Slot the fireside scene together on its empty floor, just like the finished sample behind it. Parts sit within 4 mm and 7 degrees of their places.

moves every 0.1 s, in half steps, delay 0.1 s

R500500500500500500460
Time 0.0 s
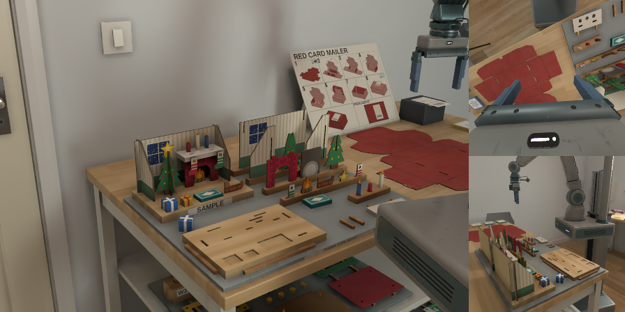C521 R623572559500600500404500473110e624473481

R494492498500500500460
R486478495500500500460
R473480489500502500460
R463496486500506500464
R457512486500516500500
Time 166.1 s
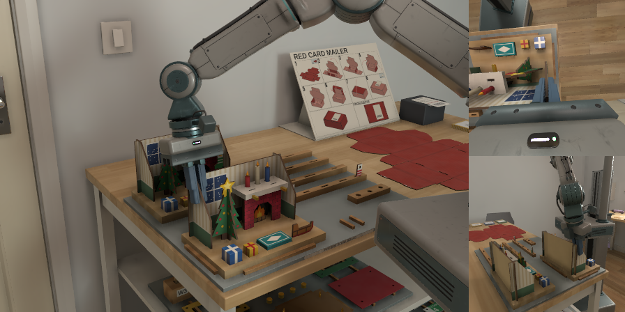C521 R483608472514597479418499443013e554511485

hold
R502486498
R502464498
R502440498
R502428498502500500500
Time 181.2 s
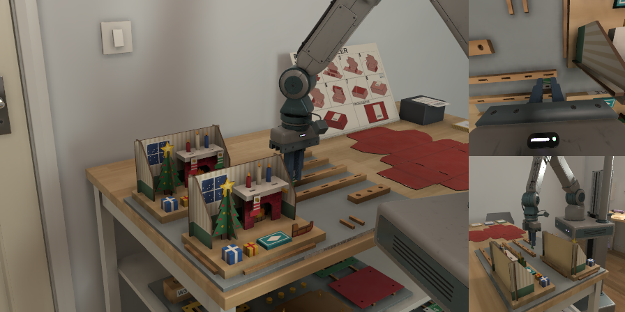C521 R534616524499600500417499444015e586490499

R497396472
R494406452
R490428428
R489460408
R489492396
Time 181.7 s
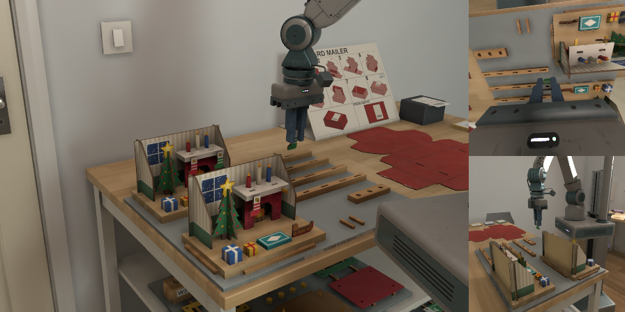C521 R533590513499600500417499444015e597478484

R489516394
R489544410
R491574434
R494588462
R497584484
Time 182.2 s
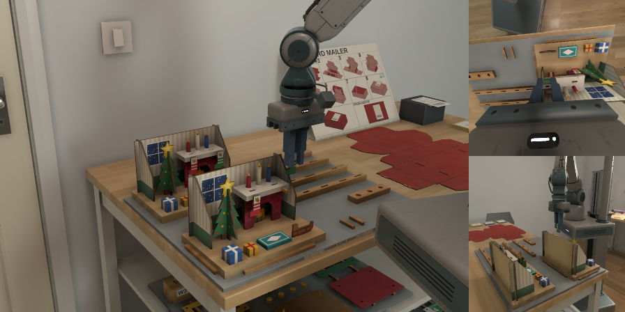C521 R529598488500600500417500444015e592478478

R500566496
R500544498
R500522500
R502508500
hold
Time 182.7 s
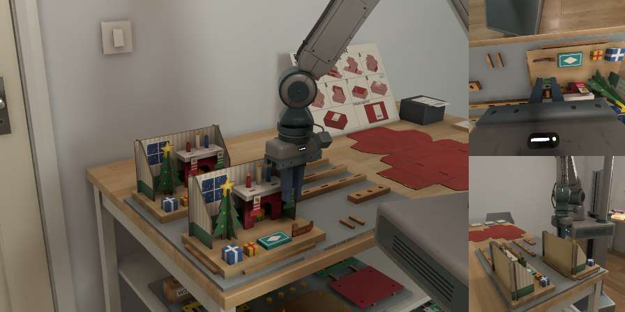C521 R529613486500600500417499444015e582484481

hold
hold
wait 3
R496500506
R495500510
R494500508
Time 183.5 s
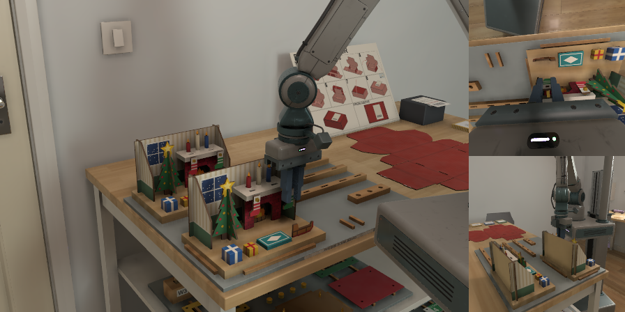C521 R529613487499600500417499444015e582484482

R494500506
R496502504
R496504506
R496504506
R496504504
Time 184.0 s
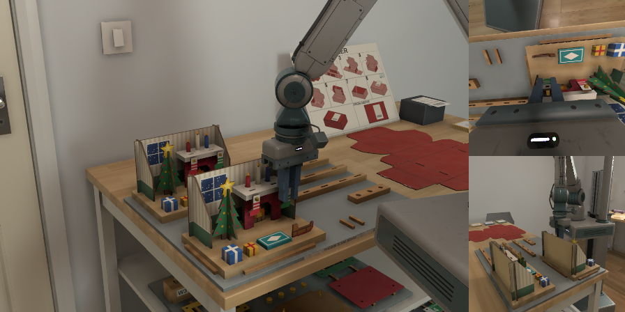C521 R527614489500600500417499444015e581485483

R496502506
R496500506
R494498508
R494496508
hold
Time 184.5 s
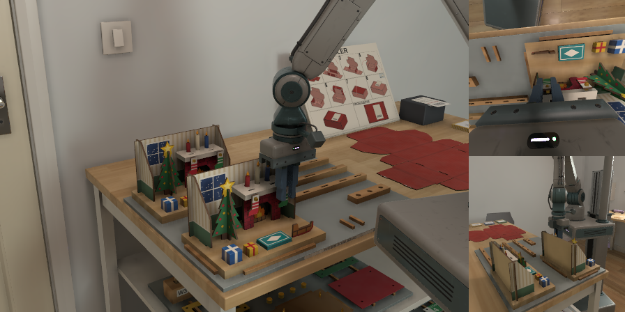C521 R526614490500600500417499444015e580486484

hold
R500498500
hold
hold
hold
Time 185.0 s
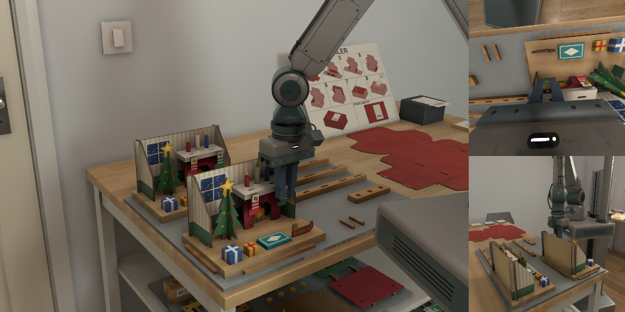C521 R526614491499600500417499444015e581486484

R498498502
hold
R498500502
hold
R502500498
R506502494
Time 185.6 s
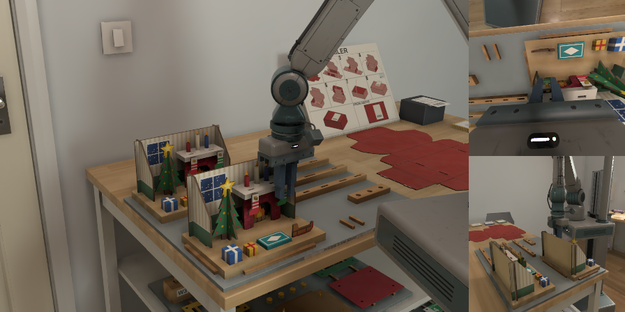C521 R526613491500600500417499444015e581486484

hold
hold
hold
hold
hold
R502500498502500500510
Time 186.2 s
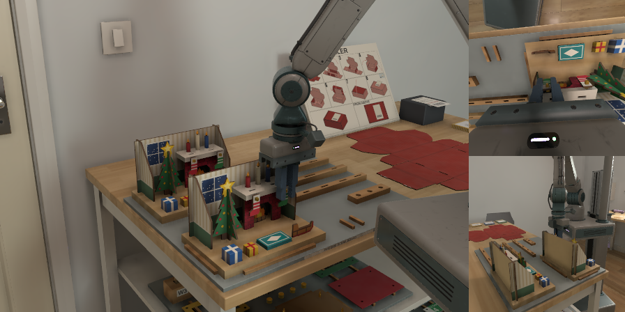C521 R526614490499600500417499444015e581486484

hold
R500500500
hold
R500486500e512496505
R500462500e528484501
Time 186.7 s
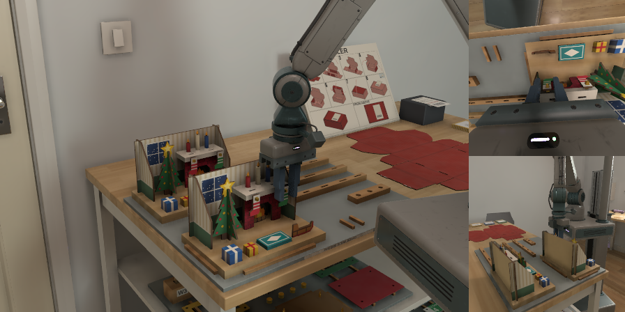C521 R526614490500600501417500444025e580485483

R500434502e543472488
R500408500498500500500e555464475
R502394498
R504390496
R515402479500500500540
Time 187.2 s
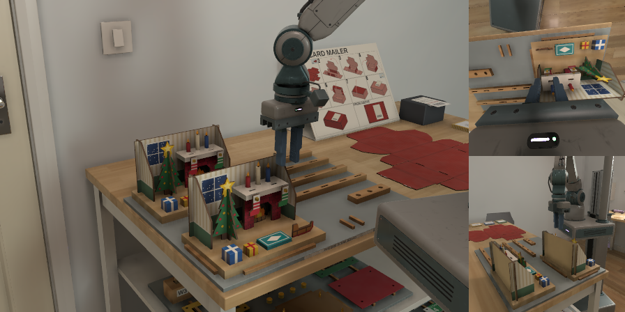C521 R527591490499600500417499444025e593478478

R534422452500500500540
R547444436500500498540
R545460436500500498540
R534474450500500500533
R524484467
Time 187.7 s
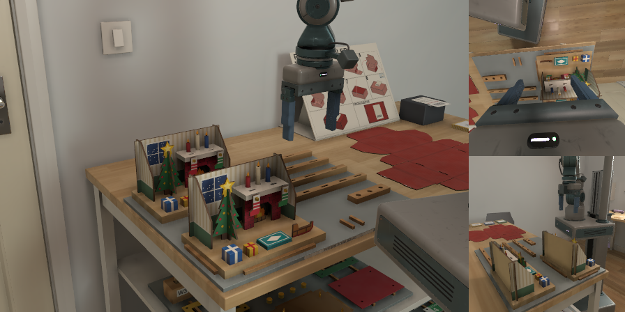C521 R536574476499600500418500443100e609470463

R515492483
hold
R500500500
hold
hold
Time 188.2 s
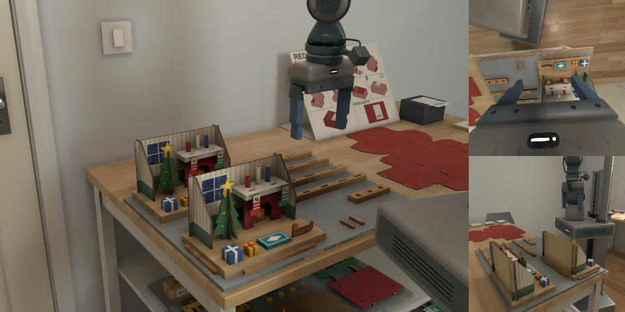C521 R538572473499600500418500443100e614469459

hold
hold
hold
hold
hold
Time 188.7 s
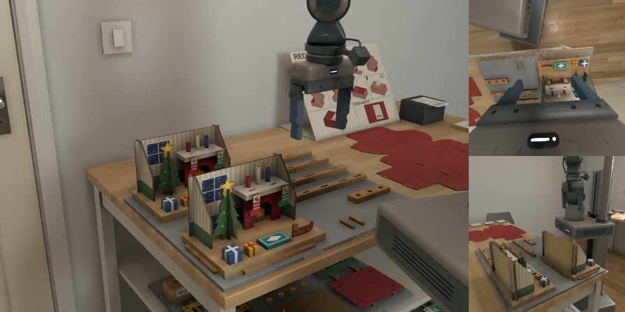C521 R538572473499600500418500443100e613469459

hold
hold
hold
hold
hold
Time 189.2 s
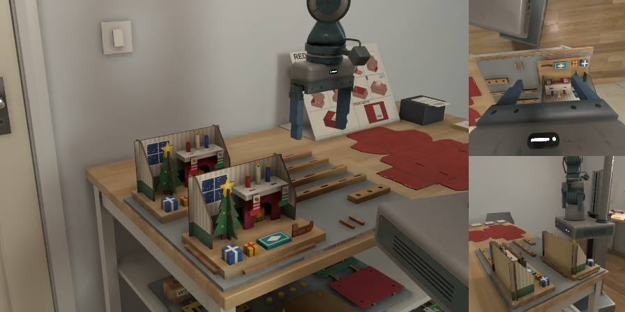C521 R538572473499600500418500443100e613469459

done
